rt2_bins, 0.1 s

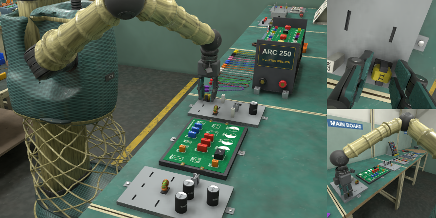R 598 131 25, 0 0 -100, -99 -13 0, 37. Base. Camera 1155 -1192 639, -45 78 -43, 87 50 0

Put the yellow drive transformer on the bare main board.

0 128 128 128 128 128 128 254 128 128 128
